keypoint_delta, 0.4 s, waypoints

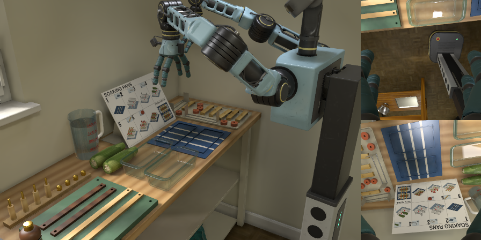R 62 347 1540, 0 100 0, -63 0 -78, 112, tips 19 -94 113, 19 95 113, -19 95 113, -19 -95 113. L -34 355 1153, 0 100 0, 63 0 78, 112, tips 19 66 131, 19 -66 131, -19 -66 131, -19 66 131. Base. Camera 824, -1 41 91, 100 2 0

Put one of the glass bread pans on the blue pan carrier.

R487504500503499500503500500t500500500i500500499m500500499r500500500 L488505500502498499502500499 B567556590
